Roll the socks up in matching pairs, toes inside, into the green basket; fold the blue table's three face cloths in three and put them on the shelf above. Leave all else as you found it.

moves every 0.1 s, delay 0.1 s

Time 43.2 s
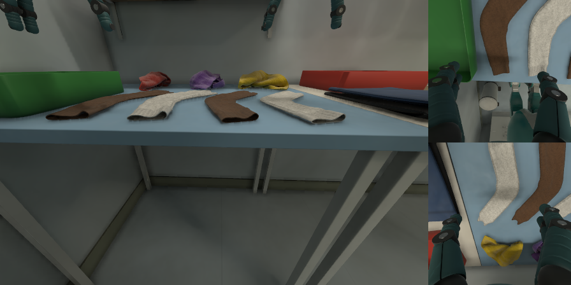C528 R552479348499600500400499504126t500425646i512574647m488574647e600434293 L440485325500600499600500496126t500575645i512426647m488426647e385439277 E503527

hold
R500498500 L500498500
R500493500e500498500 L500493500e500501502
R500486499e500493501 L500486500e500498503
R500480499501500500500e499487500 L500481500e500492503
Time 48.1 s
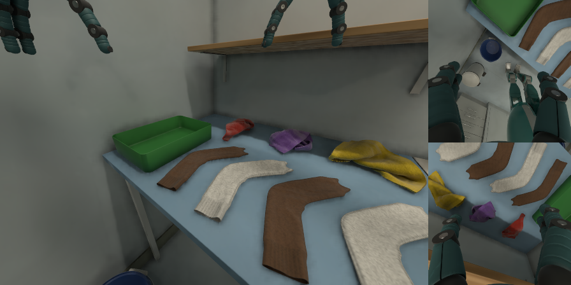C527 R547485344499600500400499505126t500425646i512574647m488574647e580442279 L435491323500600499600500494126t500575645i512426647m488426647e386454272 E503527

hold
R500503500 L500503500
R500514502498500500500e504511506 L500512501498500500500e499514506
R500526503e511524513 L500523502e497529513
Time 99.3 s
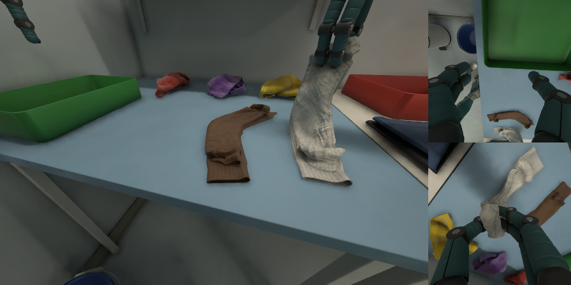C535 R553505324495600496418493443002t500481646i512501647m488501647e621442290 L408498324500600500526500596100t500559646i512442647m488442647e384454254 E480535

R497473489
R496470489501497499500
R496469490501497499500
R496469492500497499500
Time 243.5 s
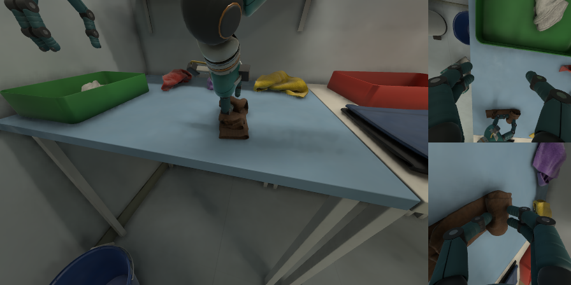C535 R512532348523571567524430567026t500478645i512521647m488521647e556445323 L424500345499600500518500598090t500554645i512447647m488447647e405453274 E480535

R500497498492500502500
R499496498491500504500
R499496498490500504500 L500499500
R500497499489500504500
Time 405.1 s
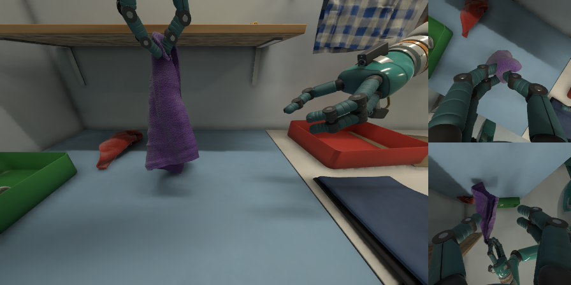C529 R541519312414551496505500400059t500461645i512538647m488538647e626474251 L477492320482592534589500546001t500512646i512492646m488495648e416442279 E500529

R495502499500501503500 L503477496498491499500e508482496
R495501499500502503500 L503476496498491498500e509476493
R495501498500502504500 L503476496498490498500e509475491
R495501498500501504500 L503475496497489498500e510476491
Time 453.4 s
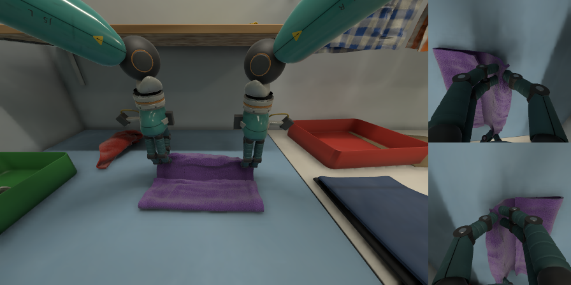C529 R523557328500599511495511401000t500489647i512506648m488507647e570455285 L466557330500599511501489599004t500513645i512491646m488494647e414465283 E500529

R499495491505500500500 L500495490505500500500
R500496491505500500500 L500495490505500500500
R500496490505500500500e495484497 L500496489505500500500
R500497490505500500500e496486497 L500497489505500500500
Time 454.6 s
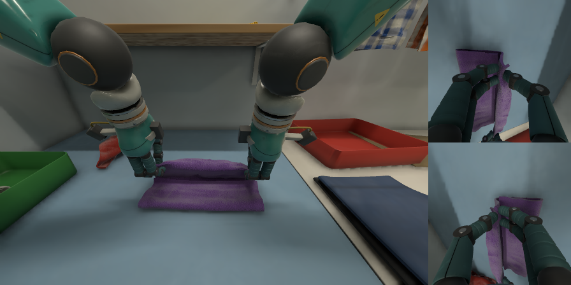C529 R523554316501594535495535406000t500489647i512506648m488506647e569443282 L466554316500594534501466594003t500513645i512491646m488494647e406458279 E500529

R500506490504500500500e499506502 L499506489504500500500
R500505491504500500500e499506501 L500506490504500500500
R499505491504500500500 L500507490504500500500
R499506491504500500500 L500507491504500500500
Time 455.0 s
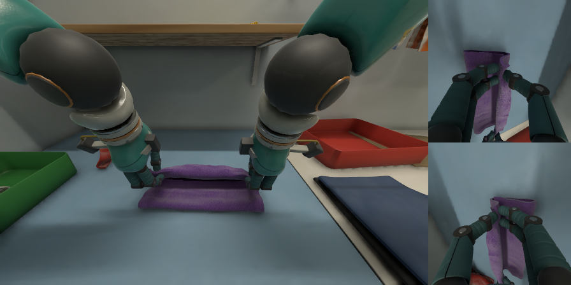C529 R523557312501591541495541409000t500489647i512506648m488506647e569445283 L466556312500591541501459591003t500513645i512491646m488494647e405460279 E500529

R500508491504500500500 L500508491504500500500
R500508493503500500500 L500508492504500500500
R500508493503500500500 L500509492503500500500
R500508493 L500509493502500500500
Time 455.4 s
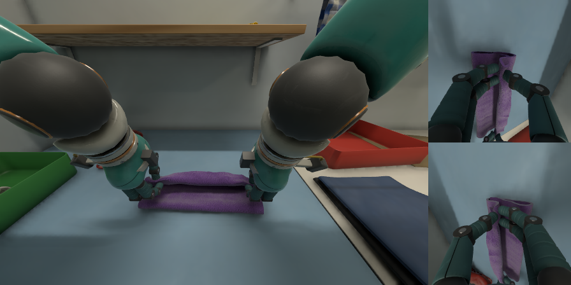C529 R523560308502589546495546411000t500489647i512506648m488506647e569451284 L466560308500589546501454589003t500513645i512491646m488494647e404466279 E500529

R499508494502500500500 L500508495502500500500
R499506496 L500507497
R500505498 L500506497
Re497500501
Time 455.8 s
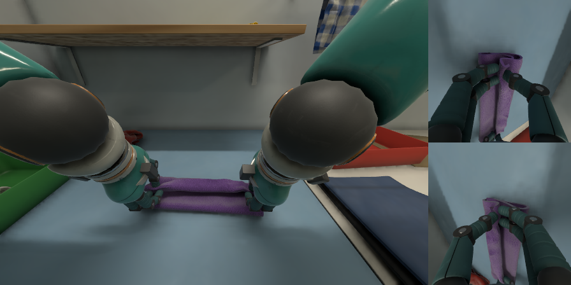C529 R523563306502588548496548412000t500489647i512506647m488506647e569454285 L466563306500588548501452588003t500513645i512491646m488494647e404469279 E500529

Le502498502
R500500499
hold
hold
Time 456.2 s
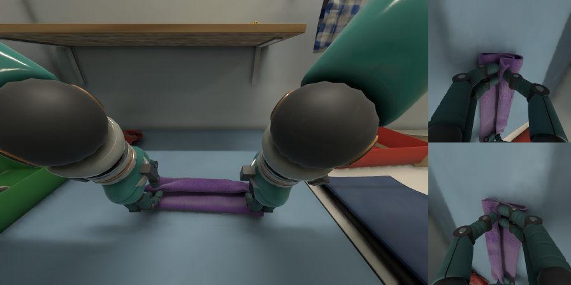C529 R523563306502588548495548412000t500489647i512506647m488506647e568453285 L466563306500588548501452588003t500513645i512491646m488494647e405468279 E500529

R500498501498500500500 L500499501498500500500
R501496502496500500500t500505497i500498498m500499499 L500496502496500500500t500498499i500500499m500501499
R501496502495500500500t500490499i500514500m500514500 L500495501495500500500t500511501i500487501m500486501
R501498500495500500500t500477499i500528500m500526500 L500497500495500500500t500523501i500475501m500474500
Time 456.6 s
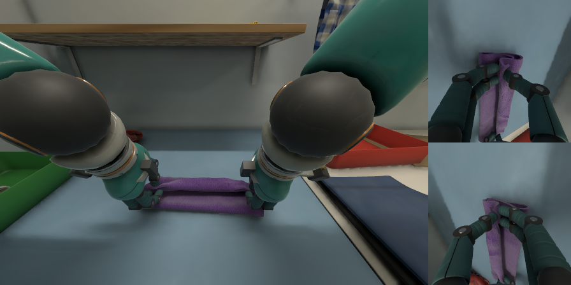C529 R523562306502590543495544410004t500488646i512508647m488509647e569451284 L466562306500590544501456590008t500515645i512488646m488491647e405466279 E500529

R500498499495500500500t500474500i500529500m500527500 L500498499494500500500t500524500i500475500m500474499
R500498500495500500500t500482499m500519499 L500498499494500500500m500480499
R500498500494500500500t500492499m500510499 L500498500495500500500
R500498499494500500500 L500499500495500500500t500502500i500497500m500495500
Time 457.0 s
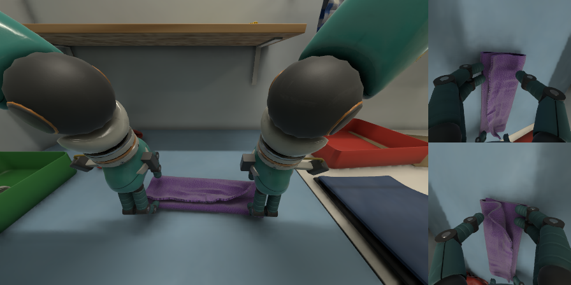C529 R523561306501593537495537407054t500463646i512535647m488534647e569449284 L466561306500593537501463593055t500537645i512465646m488466647e405464279 E500529

R500498499495500500500 L500499499495500500500
R500499500495500500500 L501498499494500500500
R501499500495500500500 L500498499494500500500
R501499499495500500500 L500499500495500500500e504493501
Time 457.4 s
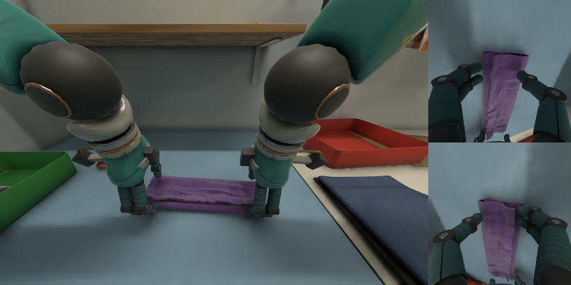C529 R523560306501596529495529404058t500462645i512537647m488537646e569446283 L466561305500596528501472596058t500538645i512463647m488463647e405461279 E500529

R500499499495500500500e506502499 L500500500495500500500
R500499500494500500500e509504499 L500499499495500500500
R501500499494500500500 L500500499495500500500
R500500499495500500500 L500500500494500500500
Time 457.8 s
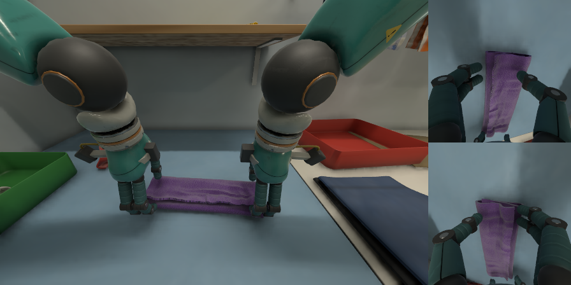C529 R523560305501598522495522403058t500462645i512537647m488537646e571447283 L466561305500598522501478598058t500538645i512463647m488463647e406460279 E500529

R500500499495500501500 L500500499494500500500
R500500500495500501500 L500499499495500500500
R500500498495500500500 L500499498495500500500
R499500497495500500500 L500500498495500500500
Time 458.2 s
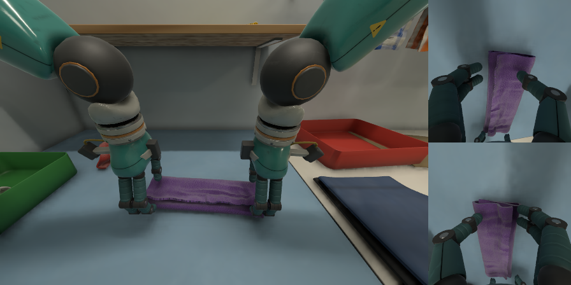C529 R523560304500599513495513401058t500462645i512537647m488537646e572448283 L466561304500599513501487599058t500538645i512463647m488463647e407460279 E500529

R499500498 L500500498
hold
R501500500499500500500
hold
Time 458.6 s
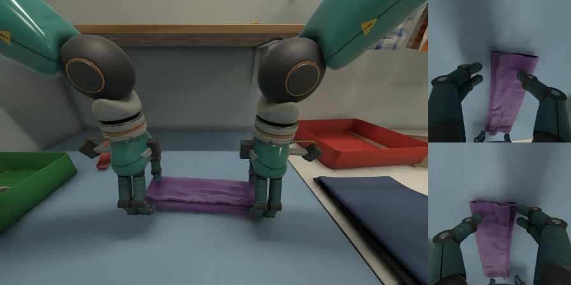C529 R523560304500599510495510401058t500462645i512537647m488537646e573449283 L466561304500599510501490599058t500538645i512463647m488463647e407460279 E500529

R500500500500500500500
hold
hold
R501499500500497500500t500504500i500496500m500496500 L499500500500504500500t500496500i500504500m500504500
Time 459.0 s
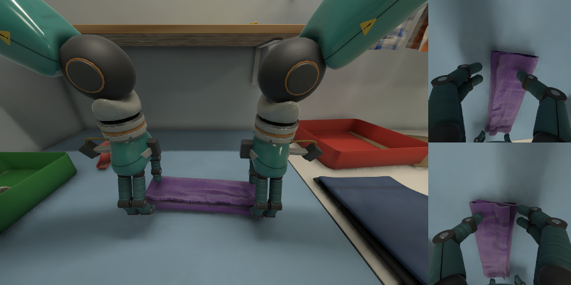C529 R523560304500599510495510401058t500462645i512537647m488537646e573449283 L466561304500599510501490599058t500538645i512463647m488463647e407460279 E500529

R501499500500493500500t500505500i500495500m500495500 L498499501500507501500t500495500i500505500m500505500
R502498500500489499500t500505500i500495500m500495500 L497498501500511501500t500495500i500505500m500505500
R502497500500485499500t500505500i500495500m500495500 L496497501500515501500t500495500i500505500m500505500
R502497501500483499500t500502500i500498500m500499500 L496497501500517501500t500497500i500502500m500502500
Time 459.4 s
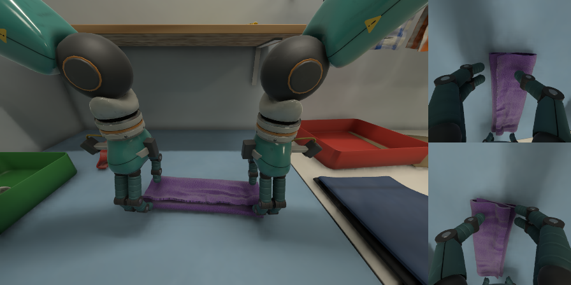C529 R524559304499599510511510401047t500467646i512532647m488532646e574448283 L465560304501599510517490598048t500533646i512468647m488468647e406459279 E500529

R501497501500483499500t500506499i500495499m500496500 L496497502500517501500t500494499i500505499m500505499
R501498501500484499500t500501500i500498500m500499500e501496499 L496498502500517500500t500498500i500501500m500502500
R501498501500484500500t500504499i500496499m500496499 L497498503500517500500t500495499i500504499m500504499
R501499500501484500500t500499500i500501500m500499500 L497498503500517501500t500501500i500500501m500499500
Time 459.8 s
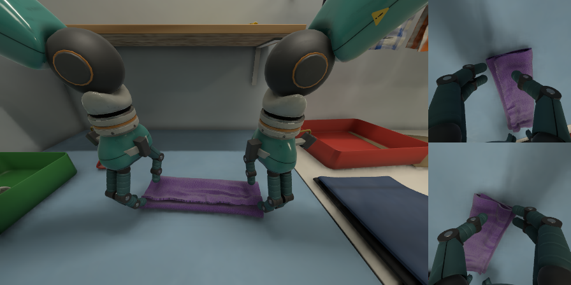C529 R524558304498599510535510407041t500471645i512528647m488529646e575447282 L463559305503599510541490590040t500528645i512471646m488472646e404458278 E500529

R502499501501484499500i500501500 L498499503500517501500m500499500e500496500
R501499501500484499500 L499500503501517501500
R500500501500484499500 L500500503501517501500
R499500502501484500500 L500499503501517501500
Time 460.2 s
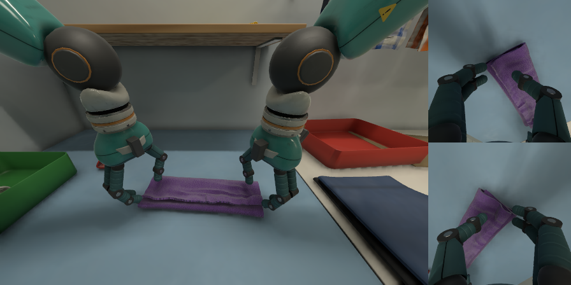C529 R524558304496599510554510417041t500470645i512529646m488529646e576447282 L463558306504599510561490579041t500529645i512471647m488471646e404456278 E500529

R499500502501484500500 L500500503500516500500
R499501502501484499500 L500501504500516500500
R499501502500484499500 L500501504501517501500
R499501502500484500500 L501501504501517501500
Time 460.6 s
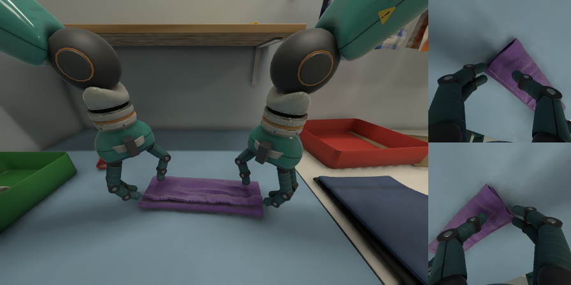C529 R524558305495599510573511433042t500470645i512529647m488529646e577447282 L463558308506599509579490561042t500530645i512471647m488471646e403457278 E500529

R499501502501485500500 L501501504501517500500
R498502502501485500500 L501502504501517500500
R498502502501484499500 L500502504501517501500
R499502503501484499500e498501501 L500503505500517501500e503500501
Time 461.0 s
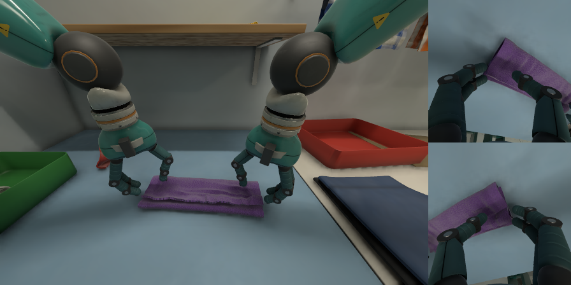C529 R523559306493599509588511455042t500470645i512529647m488529646e578449282 L463559310508599509593490536042t500530645i512471647m488471646e404458278 E500529

R499503503501484500500 L500503505500517500500e503500501
R499503503501484500500 L501503504501517500500
R500504503500484500500 L501504504501516500500
R500506503500486500500 L500506504501515500500
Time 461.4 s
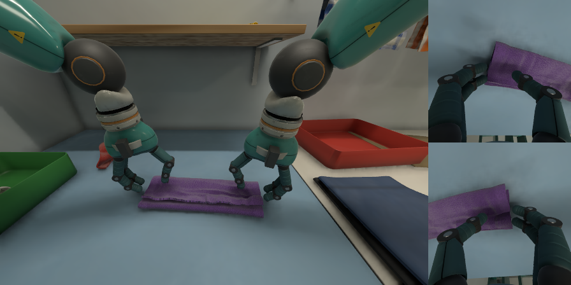C529 R523560308491599508597511477042t500470645i512529647m488529646e578451282 L464561312510599507599490511042t500530645i512471647m488471646e405459278 E500529

R500507503501487500500 L499507504501514500500
R500508502501489500500 L500508503500510500500
R500508502500493500500 L500509502500507500500
R500508501500497500500 L500508501
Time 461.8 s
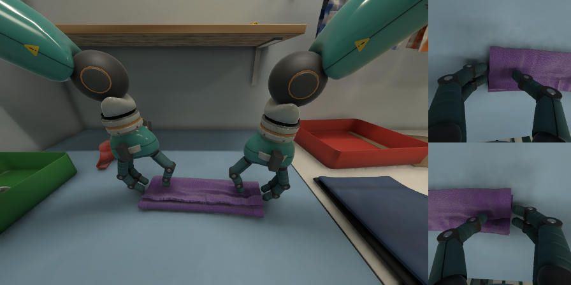C529 R523564309490599507599511493042t500470645i512529647m488529646e579454283 L463564313511599506599489495042t500530645i512471647m488471646e405462279 E500529

R500507500 L500507500
R500505500 L500506500
R500505500 L500505500
R500505500 L500505500
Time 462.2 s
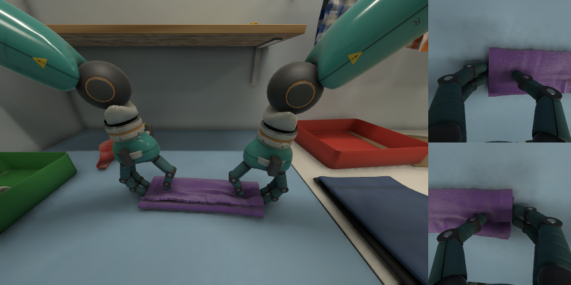C529 R523566309489599508599511494042t500470645i512529647m488529646e578456283 L464567313511599506599489494042t500530645i512471647m488471646e405463279 E500529

R500505500 L500504500
L500503500
Rt500499501
Lt500501501
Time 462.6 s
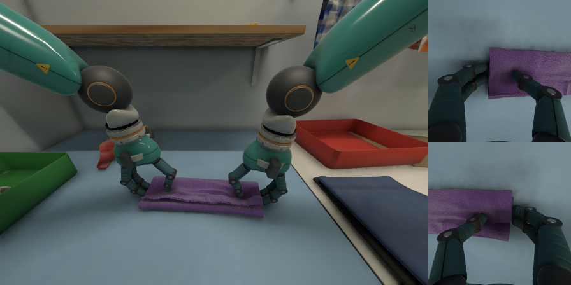C529 R523567309489599508599511494042t500470645i512529647m488529646e578457283 L464568313511599506599489494041t500529645i512471647m488471646e406465279 E500529

hold
Rt500504500i500496500m500497500 Lt500497501i500505500m500503501
R499502500500500501500t500505500i500495500m500496500 Lt500495500i500506499m500504500
Rt500505500i500495500 L501501500500500499500t500495500i500506499m500504500
R499502500500500501500t500505500i500495500m500496500 L502501500500500498500t500494500i500506500m500505500
R498502500500500502500t500505500i500495500m500496501 L501501500t500494500m500505500
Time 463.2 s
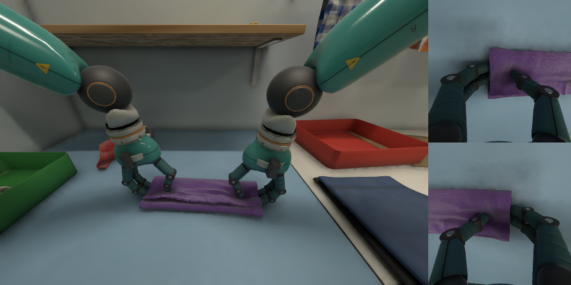C529 R522567309488599508599513494034t500474646i512524647m488525646e578457283 L464568313513599506599487494032t500526646i512478646m488475646e405465279 E500529

R498502500t500505500i500495500m500496501 L502501500500500499500t500494500i500505500
R498502500500500501500t500505500i500495500m500496500 L502501500500500498500t500494499i500506500m500505500
R497503501500500502500t500506500i500495500m500495500 L502501500t500493499i500506500m500505500
R497502501500500502500t500506500i500495500m500495500 L502501500499500499500i500506500m500505500
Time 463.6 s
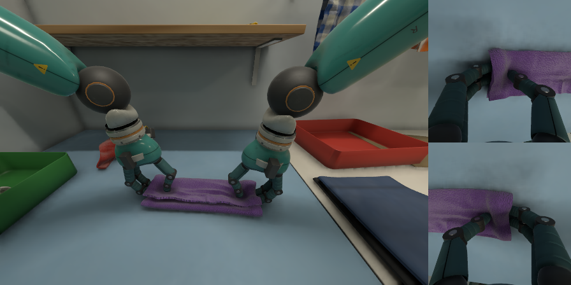C529 R521567309485599508599516494024t500478646i512519647m488520646e579458283 L465568313515599506599485494022t500521646i512483647m488480647e404465279 E500529

R497502500500500502500t500506500i500495500 L503501500499500498500t500494500i500506500m500505500
R498502500t500506500i500495500m500495500 L502501500t500495500i500506500m500505500
R498502500t500506500i500494500m500495500 L502501500t500494500i500506500m500506500
R497502500t500504500i500494500m500495500 L503501500t500493499i500507499m500506499
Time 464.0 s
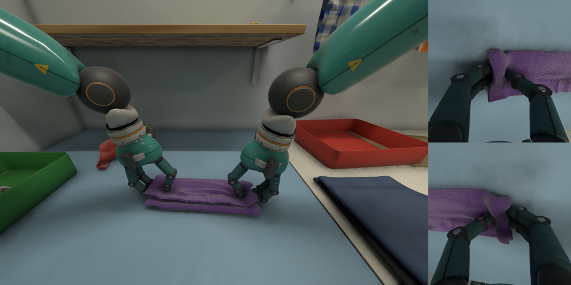C529 R520567309483598508598518494016t500483646i512515647m488517647e580458283 L466568313518598506598483494015t500517646i512488648m488484647e404466279 E500529

R497502500t500501499i500493499m500494500 L504501500t500498499i500508499m500507499
R497502500i500493499m500494500 L503501500i500508499m500507499
Ri500492499m500493499 L502501500i500508498
R498501500m500493499 Li500508498m500506499
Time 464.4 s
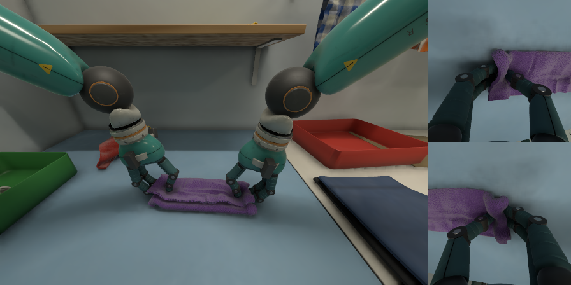C529 R519567309483598508598518494012t500482646i512511648m488513648e579458283 L468568313517598506598483494010t500518646i512492648m488488647e405466279 E500529

R499501500500500500500t500502499i500492499m500493499 Lt500498499m500506499
Rt500502499i500492498m500493499 Lm500506499
Rt500502499i500492498m500493499 Li500503499m500507499
Ri500496499m500493499 Lt500497499m500507499
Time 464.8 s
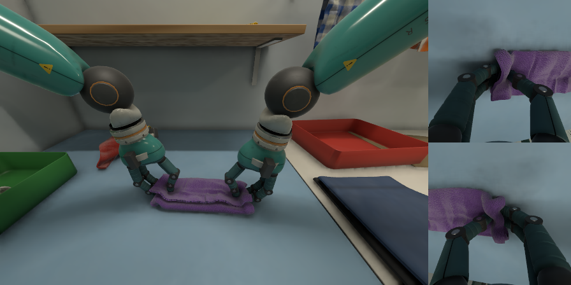C529 R518567309483598508598518494011t500479646i512506648m488509648e579458284 L468568313517598506598483494009t500520646i512495648m488491647e405466279 E500529

Rt500503499m500492499 Lm500507499
Ri500496498m500496498 Li500504498m500503498
Rt500508497i500493497m500494497 Lt500492497i500507497m500505497
Rt500511496i500491496m500493496 Lt500490496i500508496m500507496
Lm500507497
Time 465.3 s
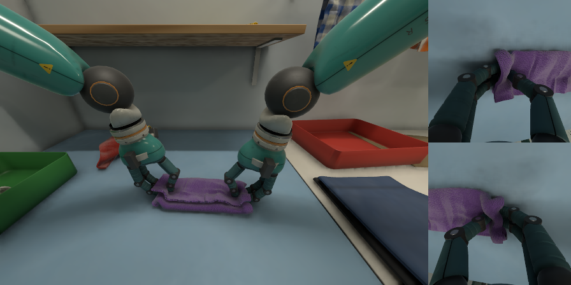C529 R518567309483598508598518494010t500478646i512505648m488506648e579458284 L468568313517598506598483494008t500520646i512495648m488493647e405466279 E500529

Rt500510497 Lt500491497i500507497
hold
R500501500i500493497 L500500500
R501498500 L500497500
R501495500 L500494500
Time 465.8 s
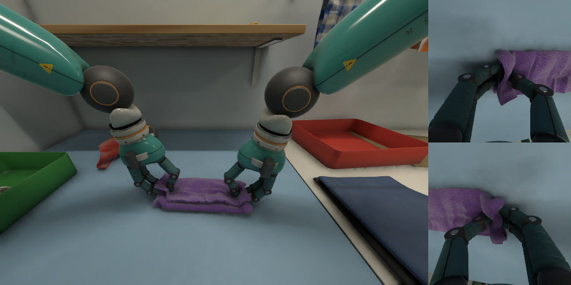C529 R518567309483598508598518494009t500479646i512504647m488506647e579458283 L468567313517598505598483494006t500519646i512497647m488494647e405466279 E500529

R501491500 L499491500
R501488500 L499488500
R502487500 L499487500
R502488500e503489498 L499487500
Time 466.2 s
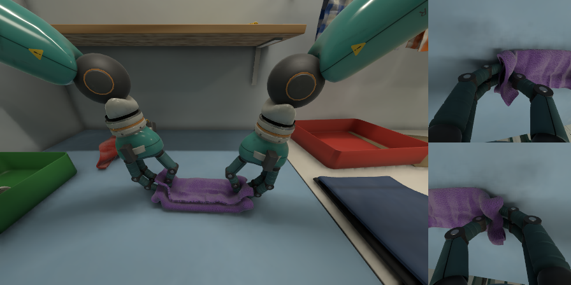C529 R519561309483598508598518494008t500479646i512504647m488505647e580455282 L467562313517598506598483494005t500519646i512497647m488495646e404462278 E500529

R502488501 L498488500
R502488501 L498488500501500499500
R503487502501500500500 L499487500
R503488501 L499488500501499500500e499489497
